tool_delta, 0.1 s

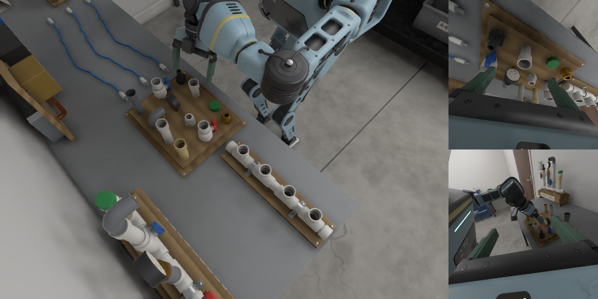R -219 490 871, 43 18 -88, -90 1 -44, 110. L -130 664 598, -22 90 -37, 86 0 -51, 110. Base. Camera 1637, -4 89 45, 100 5 0

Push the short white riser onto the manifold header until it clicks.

L502499502500500500460 B500500500
